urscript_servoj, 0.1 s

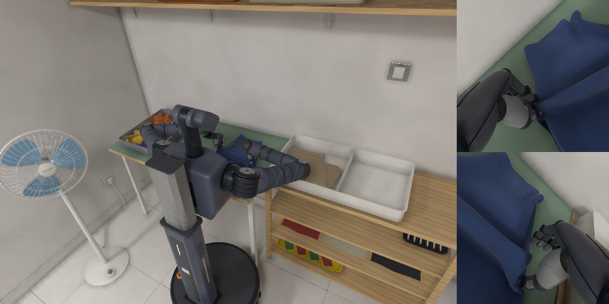R joints 69 25 -85 112 34 -85 79, 509 -11 792, 2 1 -100, 99 12 2, 62, tips 15 8 124, 21 85 125, 4 85 125, -13 86 122, -28 88 109. L joints 71 63 -81 124 43 -70 67, 506 232 821, 2 0 -100, -100 1 -2, 0, tips 15 -36 124, 21 -50 126, 5 -49 126, -13 -47 122, -27 -49 109. Torso joints 583. Base. Camera -640 -687 1880, 64 48 -60, 54 -84 -9
servoj([1.2087, 0.4393, -1.4848, 1.9462, 0.5922, -1.4827, 1.3803]) # right
rq_move(90) # right
set_thumb([0.015, 0.008, 0.124]) # right
set_index([0.021, 0.085, 0.125]) # right
set_middle([0.004, 0.085, 0.125]) # right
set_ring([-0.013, 0.086, 0.122]) # right
set_little([-0.028, 0.088, 0.109]) # right
servoj([1.2340, 1.0961, -1.4196, 2.1654, 0.7560, -1.2252, 1.1690]) # left
rq_move(255) # left
set_thumb([0.015, -0.036, 0.124]) # left
set_index([0.021, -0.050, 0.126]) # left
set_middle([0.005, -0.049, 0.126]) # left
set_ring([-0.013, -0.047, 0.122]) # left
set_little([-0.027, -0.049, 0.109]) # left
set_torso([0.583])
set_base([0.000, 0.000, 0.0000])

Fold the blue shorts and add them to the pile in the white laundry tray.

servoj([1.2108, 0.4341, -1.4831, 1.9441, 0.5944, -1.4864, 1.3802]) # right
rq_move(89) # right
set_little([-0.027, 0.088, 0.109]) # right
set_thumb([0.017, -0.056, 0.117]) # left
set_index([0.020, -0.036, 0.120]) # left
set_middle([0.005, -0.043, 0.123]) # left
set_ring([-0.013, -0.048, 0.122]) # left
set_base([0.000, 0.000, -0.0002])
